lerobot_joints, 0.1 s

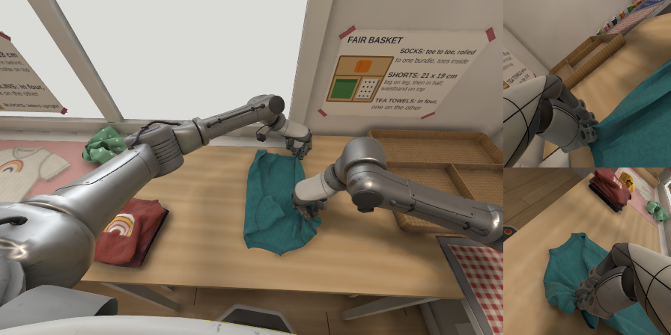R joints 40 50 -58 133 66 -74 -12, 436 -106 923, 1 -19 -98, -6 98 -19, 0, tips 17 40 135, 25 52 135, 7 52 136, -11 51 132. L joints 60 19 -56 65 97 -53 -54, 687 -83 888, 0 -24 -97, 1 97 -24, 0, tips 17 -40 135, 26 -54 136, 8 -55 137, -11 -51 132. Torso joints 802. Base. Head 9 52. Camera 131 10 1494, 61 9 -79, 15 -99 0
{"right_j1.pos": 40.5, "right_j2.pos": 49.7, "right_j3.pos": -57.9, "right_j4.pos": 133.5, "right_j5.pos": 66.2, "right_j6.pos": -73.6, "right_j7.pos": -11.7, "right_grip.pos": 0, "right_thumb_x.pos": 16.7, "right_thumb_y.pos": 40.0, "right_thumb_z.pos": 135.1, "right_index_x.pos": 25.4, "right_index_y.pos": 52.5, "right_index_z.pos": 135.2, "right_middle_x.pos": 6.5, "right_middle_y.pos": 52.4, "right_middle_z.pos": 136.0, "right_ring_x.pos": -11.3, "right_ring_y.pos": 51.3, "right_ring_z.pos": 131.5, "left_j1.pos": 59.7, "left_j2.pos": 19.0, "left_j3.pos": -56.3, "left_j4.pos": 65.4, "left_j5.pos": 97.3, "left_j6.pos": -52.6, "left_j7.pos": -53.7, "left_grip.pos": 0, "left_thumb_x.pos": 16.8, "left_thumb_y.pos": -40.1, "left_thumb_z.pos": 134.6, "left_index_x.pos": 25.7, "left_index_y.pos": -53.8, "left_index_z.pos": 135.7, "left_middle_x.pos": 7.9, "left_middle_y.pos": -54.7, "left_middle_z.pos": 137.3, "left_ring_x.pos": -11.3, "left_ring_y.pos": -51.2, "left_ring_z.pos": 131.7, "t1.pos": 802.0, "forward.pos": 0.0, "left.pos": 0.0, "turn_left.pos": 0.0, "pan.pos": 8.6, "tilt.pos": 51.6}

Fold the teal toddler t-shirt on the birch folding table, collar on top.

{"right_j1.pos": 43.4, "right_j2.pos": 45.0, "right_j3.pos": -60.6, "right_j4.pos": 132.5, "right_j5.pos": 62.5, "right_j6.pos": -78.5, "right_j7.pos": -4.6, "right_grip.pos": 0, "right_thumb_x.pos": 23.3, "right_thumb_y.pos": 86.4, "right_thumb_z.pos": 108.9, "right_index_x.pos": 17.7, "right_index_y.pos": 28.1, "right_index_z.pos": 121.7, "right_middle_x.pos": 4.9, "right_middle_y.pos": 38.1, "right_middle_z.pos": 127.3, "right_ring_x.pos": -11.3, "right_ring_y.pos": 52.0, "right_ring_z.pos": 131.5, "left_j1.pos": 57.4, "left_j2.pos": 20.2, "left_j3.pos": -53.0, "left_j4.pos": 65.6, "left_j5.pos": 100.4, "left_j6.pos": -52.8, "left_j7.pos": -57.7, "left_grip.pos": 0, "left_thumb_x.pos": 23.5, "left_thumb_y.pos": -84.3, "left_thumb_z.pos": 109.1, "left_index_x.pos": 17.3, "left_index_y.pos": -27.5, "left_index_z.pos": 121.1, "left_middle_x.pos": 4.7, "left_middle_y.pos": -38.0, "left_middle_z.pos": 127.8, "left_ring_x.pos": -11.3, "left_ring_y.pos": -52.1, "left_ring_z.pos": 131.7, "t1.pos": 801.9, "forward.pos": 0.0, "left.pos": 0.0, "turn_left.pos": 0.0, "pan.pos": 8.6, "tilt.pos": 51.6}
